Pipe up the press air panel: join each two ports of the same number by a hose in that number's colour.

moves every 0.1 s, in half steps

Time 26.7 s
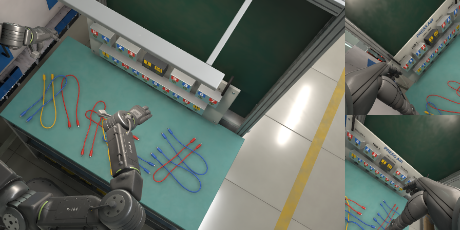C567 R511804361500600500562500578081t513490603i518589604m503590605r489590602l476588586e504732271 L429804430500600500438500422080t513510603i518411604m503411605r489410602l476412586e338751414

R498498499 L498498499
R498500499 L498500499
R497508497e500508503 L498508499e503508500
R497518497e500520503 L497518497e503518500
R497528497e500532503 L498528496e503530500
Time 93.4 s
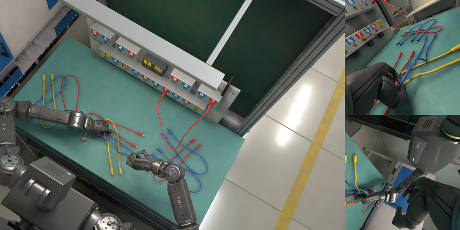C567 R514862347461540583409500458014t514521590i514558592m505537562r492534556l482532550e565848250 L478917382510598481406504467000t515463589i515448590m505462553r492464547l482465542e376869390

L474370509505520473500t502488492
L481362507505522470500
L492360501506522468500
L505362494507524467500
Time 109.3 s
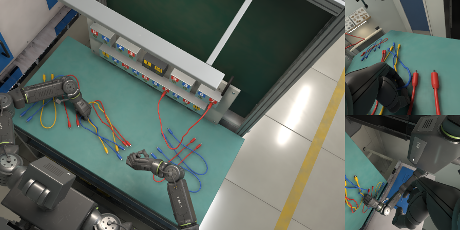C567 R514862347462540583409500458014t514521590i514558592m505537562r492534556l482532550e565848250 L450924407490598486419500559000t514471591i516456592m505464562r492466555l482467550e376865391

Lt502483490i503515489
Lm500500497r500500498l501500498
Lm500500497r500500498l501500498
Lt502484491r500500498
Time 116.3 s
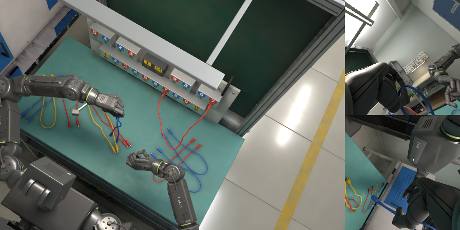C567 R514862347462540583409500458014t514521590i514558592m505537562r492534556l482532550e565848250 L500822371567568472435573521000t515470590i516456592m505462552r492464547l482465543e387837397

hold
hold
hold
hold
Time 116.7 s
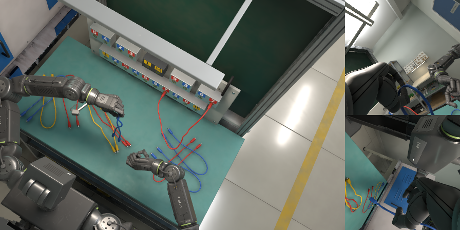C567 R514862347462540583409500458014t514521590i514558592m505537562r492534556l482532550e565848250 L500822371567568472435573521000t515470590i516456592m505462552r492464547l482465543e387837397

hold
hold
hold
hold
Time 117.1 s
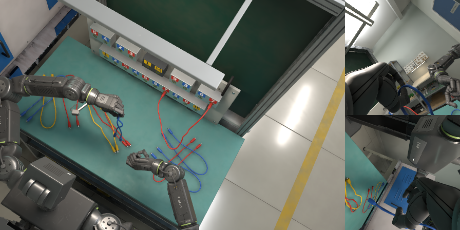C567 R514862347462540583409500458014t514521590i514558592m505537562r492534556l482532550e565848250 L500822371567568472435573521000t515470590i516456592m505462552r492464547l482465543e387837397

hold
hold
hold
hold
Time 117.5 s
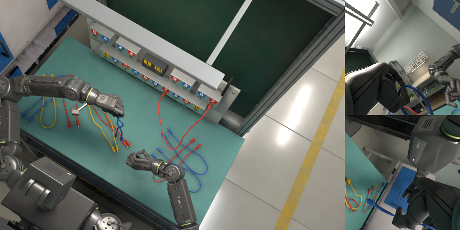C567 R514862347462540583409500458014t514521590i514558592m505537562r492534556l482532550e565848250 L500822371567568472435573521000t515470590i516456592m505462552r492464547l482465543e387837397

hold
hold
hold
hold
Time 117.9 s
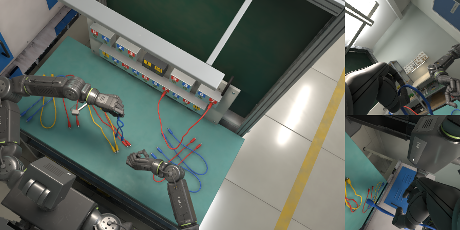C567 R514862347462540583409500458014t514521590i514558592m505537562r492534556l482532550e565848250 L500822371567568472435573521000t515470590i516456592m505462552r492464547l482465543e387837397

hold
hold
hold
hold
L498498499499490502500
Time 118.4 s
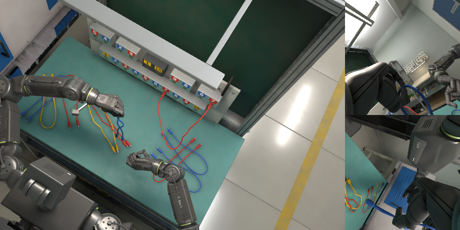C567 R514862347462540583409500458014t514521590i514558592m505537562r492534556l482532550e565848250 L500822371567568472435573521000t515470590i516456592m505462552r492464547l482465543e387837397

L499500502496478505500
L497498503496464507500
L496498505494458510500
L495498503493452512500
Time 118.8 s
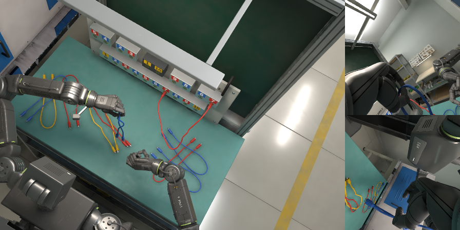C567 R514862347462540583409500458014t514521590i514558592m505537562r492534556l482532550e565848250 L500823372569570482430571508000t515470590i516456592m505462552r492464547l482465543e382824395

L496498505490448512500
L499496507490444512500
L501496511488442511500
L502494510489440509500
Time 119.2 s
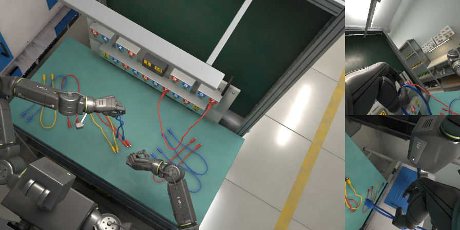C567 R514862347462540583409500458014t514521590i514558592m505537562r492534556l482532550e565848250 L500823374566575499426564481000t515470590i516456592m505462552r492464547l482465543e383816392

L501496508489440509500e544464495
L500496506491442511500
L500498506490444512500
L500498506493452512500
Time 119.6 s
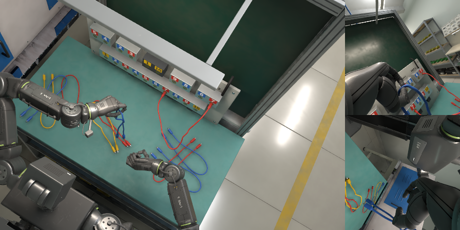C567 R514862347462540583409500458014t514521590i514558592m505537562r492534556l482532550e565848250 L500823376559580515434558453000t515470590i516456592m505462552r492464547l482465543e391810391

L500498506494460510500
L497498503496474507500
hold
L496500499499496502500
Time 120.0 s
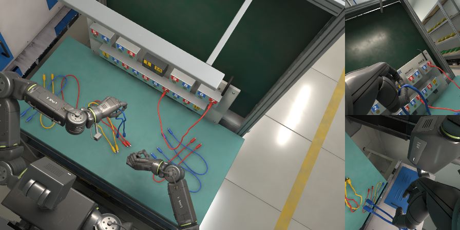C567 R514862347462540583409500458014t514521590i514558592m505537562r492534556l482532550e565848250 L501823377551583523441553440000t515470590i516456592m505462552r492464547l482465543e397805389

hold
L497500500
hold
hold
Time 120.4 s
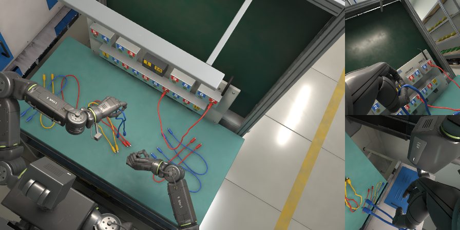C567 R514862347462540583409500458014t514521590i514558592m505537562r492534556l482532550e565848250 L501823378551583523441553439000t515470590i516456592m505462552r492464547l482465543e397805389

hold
hold
hold
hold
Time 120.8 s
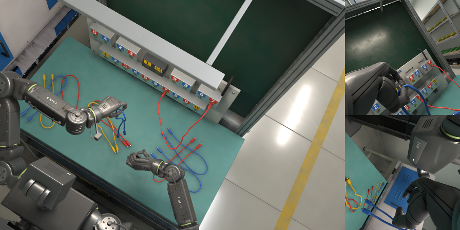C567 R514862347462540583409500458014t514521590i514558592m505537562r492534556l482532550e565848250 L501823378551583523441553439000t515470590i516456592m505462552r492464547l482465543e397805389

hold
hold
hold
hold
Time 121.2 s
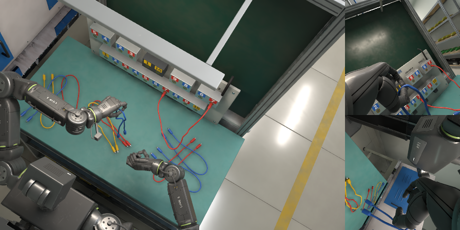C567 R514862347462540583409500458014t514521590i514558592m505537562r492534556l482532550e565848250 L501823378551583523441553439000t515470590i516456592m505462552r492464547l482465543e397805389

hold
hold
R489516525502492494500
R482532553507484488500
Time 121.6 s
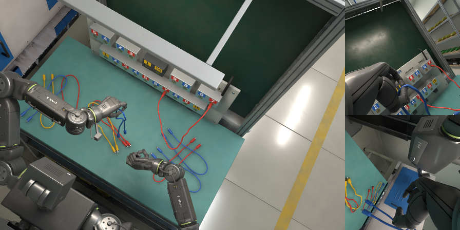C567 R513863349460540582410502456014t514521590i514558592m505537562r492534556l482532550e565849251 L500823377551583523441553439000t515470590i516456592m505462552r492464547l482465543e397805389

R473552585510474482500
R469560599512472479500
R470558595511472478500
R473550579511478481500
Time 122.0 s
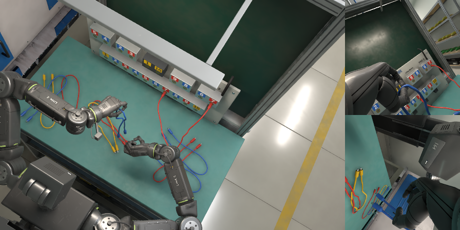C567 R509873365451540578420515442014t514521590i514558592m505537562r492534556l482532550e566857272 L501823378551583523441553439000t515470590i516456592m505462552r492464547l482465543e397805389

R481530547507486485500
R489514522
R496502505
hold
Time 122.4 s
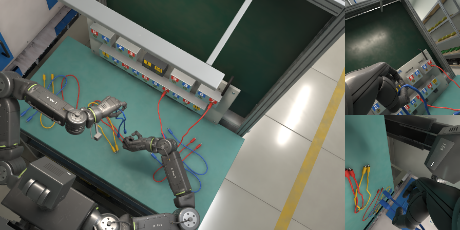C567 R507876370450540576423520439014t514521590i514558592m505537562r492534556l482532550e565859281 L500823378551583523441553439000t515470590i516456592m505462552r492464547l482465543e397805389

hold
R490508512500500497500
R478516526498500493500
R471520538496500492500
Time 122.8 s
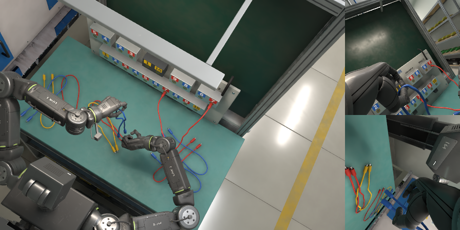C567 R505878372451542576424521439014t514521590i514558592m505537562r492534556l482532550e564860283 L500823378551583523441553439000t515470590i516456592m505462552r492464547l482465543e397805389

R468518541
R469510537498502496500
R473506529e489498538
R482502519e492494528
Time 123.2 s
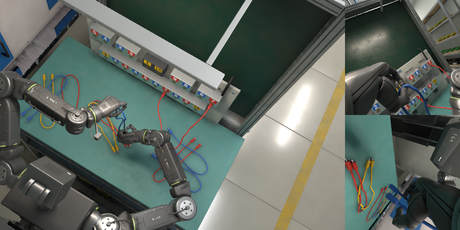C567 R500880379452544576424522439014t514521590i514558592m505537562r492534556l482532550e562860291 L500823378551583523441553439000t515470590i516456592m505462552r492464547l482465543e397805389

R491500508501500498500
hold
hold
hold
hold
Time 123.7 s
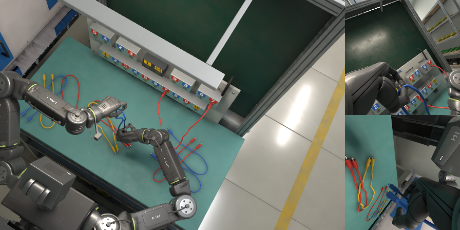C567 R500880379452544576424523439014t514521590i514558592m505537562r492534556l482532550e562860292 L500823378551583523441553439000t515470590i516456592m505462552r492464547l482465543e397805389

hold
R500498497
hold
hold
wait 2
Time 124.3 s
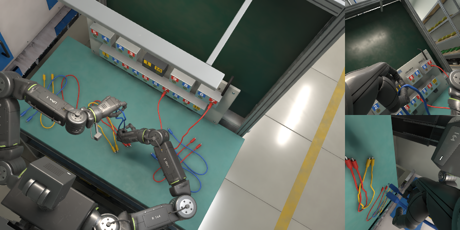C567 R500880379452544576424523439014t514521590i514558592m505537562r492534556l482532550e562860292 L500823378551583523441553439000t515470590i516456592m505462552r492464547l482465543e397805389

Rt500504500i500496500
Rt500505500i500495500
Ri500495500
Ri501495500
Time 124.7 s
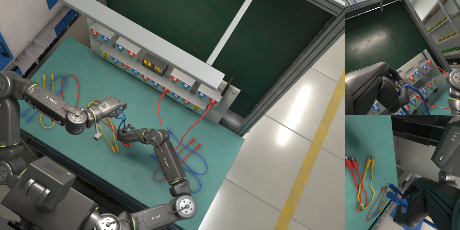C567 R500880379452544576424523439008t514525591i515554592m505537562r492534556l482532550e562860292 L500823378551583523441553439000t515470590i516456592m505462552r492464547l482465543e397805389

Ri501495500
Rt500501500i500495500m500500501
Rt500502500i500495500
Rt500503500i500495500
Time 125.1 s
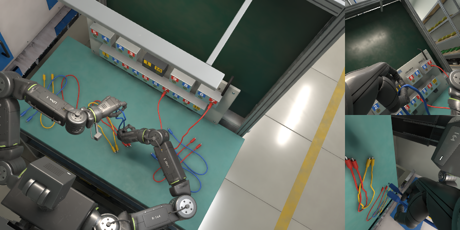C567 R500880379452544576424523439003t514527591i515548592m505536562r492534556l482532550e562860292 L500823378551583523441553439000t515470590i516456592m505462552r492464547l482465543e397805389

Rt500503500i501494499
Rt500504500i501494499
Rt500504500i501495499
Rt501504500i501495499
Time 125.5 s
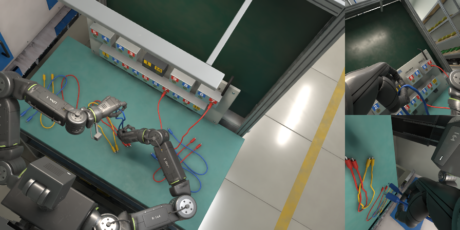C567 R500880379452544576424523439000t514529591i516544593m505536562r492534556l482532550e562860292 L500823378551583523441553439000t515470590i516456592m505462552r492464547l482465543e397805389

Rt500501499i500498498
Rt502511494i502489492m500500498r500500498l500501499
Rt503519488i504482485m500500497l500500498
Rt504523485i505479482r500500497
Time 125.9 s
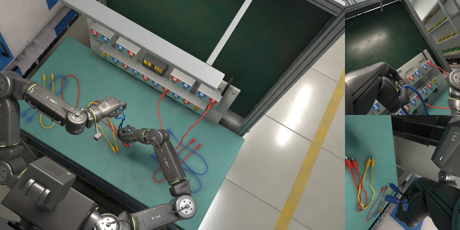C567 R500880379452544576424523439000t515530590i516544592m505537560r492534554l482533548e562860292 L500823378551583523441553439000t515470590i516456592m505462552r492464547l482465543e397805389

Rm500500497l501500498
Rt503521487i505480484r500500498l501501498
Rt503517491i504483488m500500497r500500498
Rt502512494i503487492r500500498l500500498
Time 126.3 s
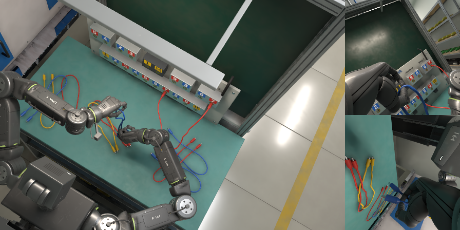C567 R500880379452544576424523439000t515531590i516544592m505537557r492534552l483534546e562860292 L500823378551583523441553439000t515470590i516456592m505462552r492464547l482465543e397805389

Rt501510495i502489493m500500497r500500498l500500498
Rr500500498
Rm500500498r500500498l500500498
R500498500m500500498r500500498l500501499 L500498497
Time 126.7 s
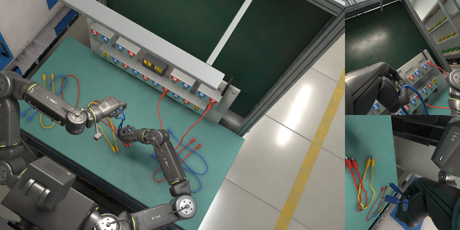C567 R500880379452544576424523439000t515530590i516544592m505537555r492534549l482533544e562860292 L500823378551583523441553439000t515470590i516456592m505462552r492464547l482465543e397805389

R513488498506496490500r500501498l500501499 L507500498501500498500
R531474495517492477500m500501498 L516500500503502497500
R556454492528488461500l500501499 L527502502505502497500
R574440489538484448500r499501499 L537504502508504496500
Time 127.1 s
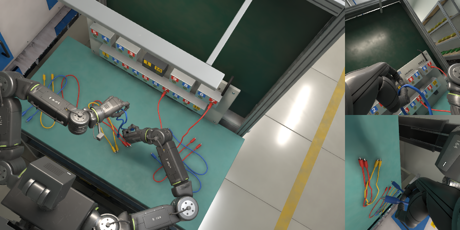C567 R506875379455543578432540439000t515530590i516544592m505538553r492535548l482535543e563856291 L504823378552582524441555441000t515470590i516456592m505462552r492464547l482465543e399805389

R587430490544482438500 L546506505511504496500e538502501
R593426489547480435500t501513493i502487491 L551506504512504495500
R593428495545480434500t502515491i503485489r500501499e513444466 L553506505512504495500
R592434502545480434500t502517490i503483487e510444469 L554508504511506493500
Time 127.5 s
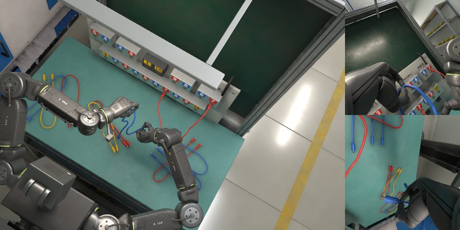C567 R523863377460537584461576448000t515530590i516544592m505538552r491536547l482535543e566847285 L513824379555579528441560446000t515470590i516456592m505462552r492464547l482465543e406805389

R593444520545480434500t503519488i504482485e507456477 L553508505511506493500
R591456540547480432500t503521487i505480484e501468496 L553506505512506492500
R587474568544482438500t503522486i505480483 L555506507514504493500
R579494590541482443500 L555506507514504493500
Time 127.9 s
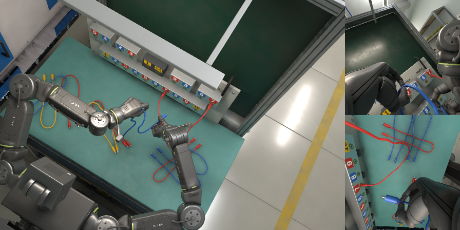C567 R539856385462528588500595470000t515531590i516544591m505538552r491536547l482535542e566840283 L523825380558575532441566453000t515470590i516456592m505462552r492464547l482465543e414808389

R570508603534486453500 L555506507512504495500
R561518604528490461500 L552506507511506493500
R552522596519494474500 L549506504511506493500e539514494
R544524584511498483500 L541506504511504493500
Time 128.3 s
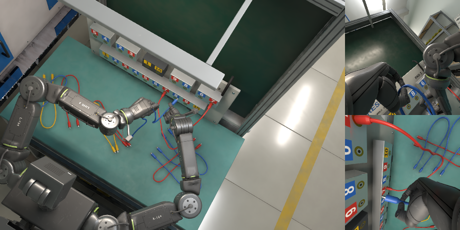C567 R550859403461523589522596485000t515531590i516544591m505538552r491536547l482535542e564842293 L533827382562571535442571459000t515470590i516456592m505462552r492464547l482465543e421810388

R536522572 L534504503510504495500
R529520561 L524500502
R518516541 L513500500
L503498500501500498500
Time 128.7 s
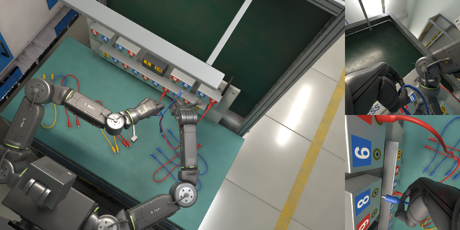C567 R556862412462522590524596486000t515531590i516544591m505538552r491536547l482535542e560844302 L537827382563569536443573462000t515470590i516456592m505462552r492464547l482465543e426812387

hold
Rt503520488i505481485 L497498497
Rt502516491i504484489
Rt501511495i502488493m500501499r500501499
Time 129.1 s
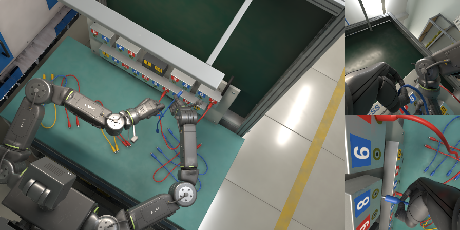C567 R555862413462522590524596486000t515531590i516544592m505538552r491536547l482535542e560844303 L537827382563568536443573462000t515470590i516456592m505462552r492464547l482465543e426812387

Rt501510495i502489493
R497498500
R496498502m500500501
hold
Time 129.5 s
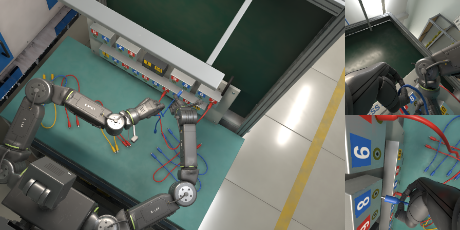C567 R555862413462522590524596486000t515530590i516544592m505538552r492537546l482535542e560844303 L537827382563568536443573462000t515470590i516456592m505462552r492464547l482465543e426812387

Rr500499500
hold
hold
hold
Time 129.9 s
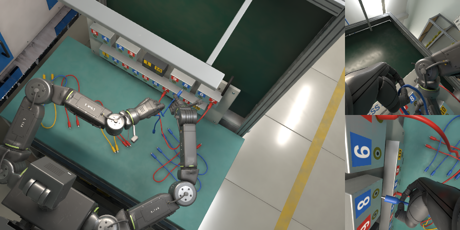C567 R555862413462522590524596486000t515530590i516544592m505538553r492536546l482535542e559844303 L537827382563568536443573462000t515470590i516456592m505462552r492464547l482465543e426812387

hold
hold
hold
hold
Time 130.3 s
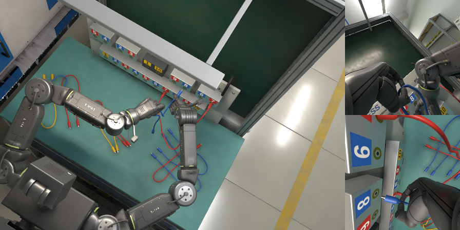C567 R555862413462522590524596486000t515530590i516544592m505538553r492536546l482535542e559844303 L537827382563568536443573462000t515470590i516456592m505462552r492464547l482465543e426812387

hold
hold
hold
hold
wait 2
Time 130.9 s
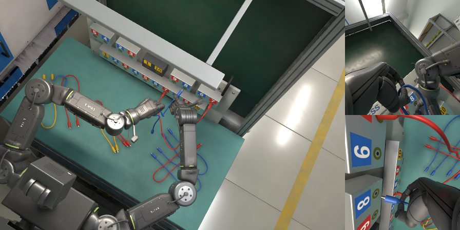C567 R555862413462522590524596486000t515530590i516544592m505538553r492536546l482535542e559844303 L537827382563568536443573462000t515470590i516456592m505462552r492464547l482465543e426812387

R500498500
R504500501
R506500505
R506498508
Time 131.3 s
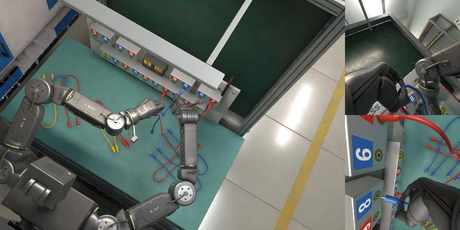C567 R556862414462522590524596486000t515530590i516544592m505538553r492536546l482535542e559844304 L537827382563568536443573462000t515470590i516456592m505462552r492464547l482465543e426812387

R504496508
R502496507
R502496507
R503496505
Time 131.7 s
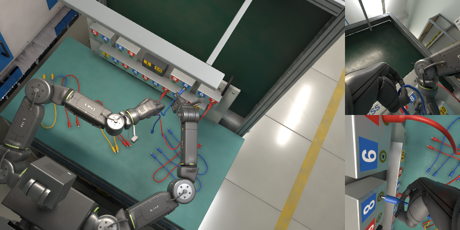C567 R558862415462522590524596486000t515530590i516544592m505538553r492536546l482535542e558844306 L537827382563568536443573462000t515470590i516456592m505462552r492464547l482465543e426812387

R504490501
R505484497
R507478495t501513493i502487491
R507478495t502515492i503485489
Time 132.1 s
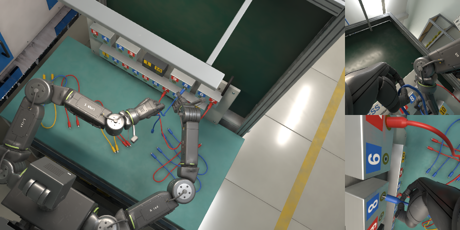C567 R559860415462522590524596486000t515530590i516544592m505538553r492536546l482535542e558843306 L537827382563568536443573462000t515470590i516456592m505462552r492464547l482465543e426812387

R509484502t502517490i503483487
R508490509t503519489i504482486
R509496518t503521487i505480484
R509500523i505480483
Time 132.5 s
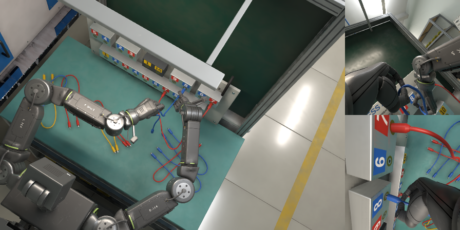C567 R560858415462522590524596486000t515531589i516544591m505538553r492536546l482535542e557842307 L537827382564568536443573462000t515470590i516456592m505462552r492464547l482465543e426812387

R506502521t503521487
R506504518i505480484
R505504512
R506498505
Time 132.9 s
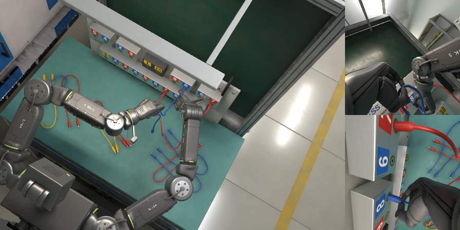C567 R560859417462522590524596486000t515531589i516544591m505538553r492536546l482535542e556842309 L537827382564568536443573462000t515470590i516456592m505462552r492464547l482465543e426812387

R505496507i505480485
R502496507
R499498502
R495498493
R495500493
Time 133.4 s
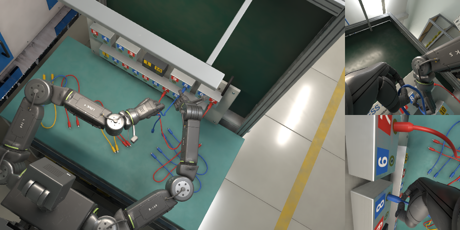C567 R560858416463522590524596486000t515531589i516544591m505538553r492536546l482535542e557842308 L537827382563568536443573462000t515470590i516456592m505462552r492464547l482465543e426812387

hold
hold
Ri505480484
R496498499
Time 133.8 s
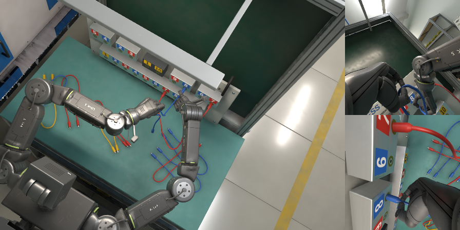C567 R560859416462522590524596486000t515531589i516544591m505538553r492536546l482535542e557842307 L538827382563568536443573462000t515470590i516456592m505462552r492464547l482465543e426812387

Rt503519489i505481486
Rt502513493i503488491m500499502r500499501l500500501
Rt500500499i500502498m500500504r500499503l501499503
Rt499491501i498513500m500499508r500497506l501498506
Rt499490502i498514501m500499505r500499507l500499504
Rt499489502i498512501m500500503r500499506
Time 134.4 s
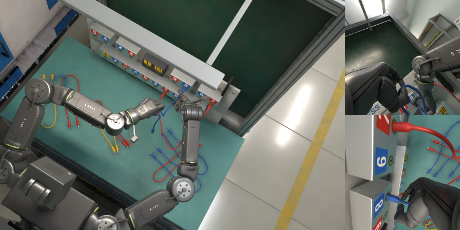C567 R560858416462522590524596486008t514525590i515554591m505537559r492533552l482533547e557842307 L537827382563568536443573462000t515470590i516456592m505462552r492464547l482465543e426812387

Rt500496500i499505500m500500502r500501504l500500501
Rt500499500i500501500m500500503r500500503l500500501
Rr500501503
Ri500499500l500500501
Rl500499502
Rr499500501
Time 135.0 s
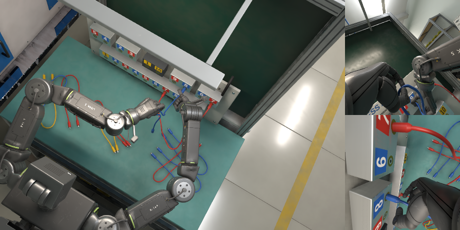C567 R560858416462522590524596486014t514521591i514558592m505537562r492534557l482533550e557842307 L537827382563568536443573462000t515470590i516456592m505462552r492464547l482465543e426812387

R498498496
R504494480 L495498496
R509490458 L492498494
R503484424 L492498491
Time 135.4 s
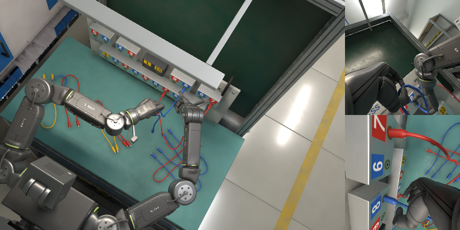C567 R561858412462522590524596486014t514521591i514558591m505537562r491534557l482533550e559842304 L537827382563568536443573462000t515470590i516456592m505462552r492464547l482465543e426812387

R490480394r500500499 L492498488
R472478372 L492498488
R460480359500500503500e533496371 L492498488
R449488355497504510500e524494369 L491498489
